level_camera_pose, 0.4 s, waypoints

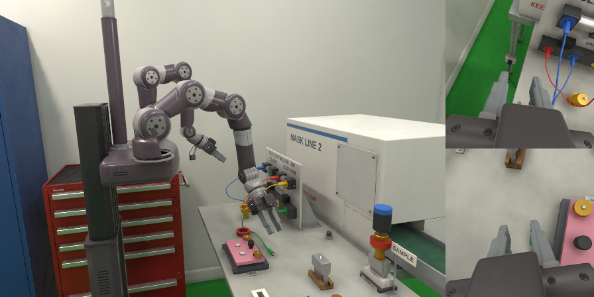R 169 506 1051, 37 75 -54, -82 -1 -57, 31. L -17 357 1547, 70 67 26, 35 0 -94, 33. Base. Camera 594, -1 19 98, 100 3 0
R542626513537575446418499443031 L496589637570567526535500406033 B500500500

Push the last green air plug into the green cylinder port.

R538638512513577438402499478031
